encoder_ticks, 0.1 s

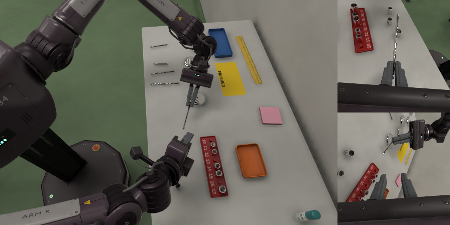R joints 113 -4 -129 67 14 35 -156, 531 266 1041, -10 84 -53, -6 53 85, 30. L joints -11 118 -28 92 -5 63 -118, 441 440 943, 22 -70 -68, -94 -34 6, 5. Torso joints 674. Camera 632 39 1623, -30 41 -86, 82 58 -1
3329,1997,580,2814,2205,2451,269,30,1921,3386,1727,3097,1992,2769,706,5,674

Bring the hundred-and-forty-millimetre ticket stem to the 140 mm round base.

3328,1997,580,2813,2205,2451,269,30,1756,3339,1910,2995,2017,2855,701,0,674
